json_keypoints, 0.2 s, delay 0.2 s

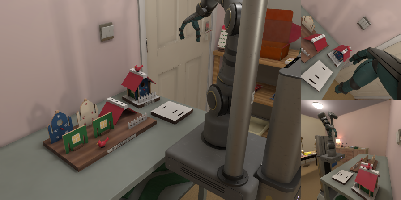R 345 -202 396, 0 0 -100, 100 0 0, 68, tips 13 -1 105, 18 79 106, 3 80 105. Base. Camera -310 777 688, 60 -66 -45, -75 -66 -3
{"arm": {"points": [344.5, -202.7, 516.2, 300.4, -202.4, 396.2, 388.8, -202.4, 396.2], "thumb": [12.8, -1.4, 104.6], "index": [17.7, 79.2, 105.6], "middle": [3.4, 80.1, 105.3]}, "base": [0.0, 0.0, 0.000]}

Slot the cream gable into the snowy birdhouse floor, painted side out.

{"arm": {"points": [398.6, -139.9, 480.1, 373.4, -136.2, 360.0, 425.1, -136.2, 360.3], "thumb": [12.8, 19.1, 104.5], "index": [17.7, 60.9, 105.5], "middle": [3.4, 60.9, 105.3]}}
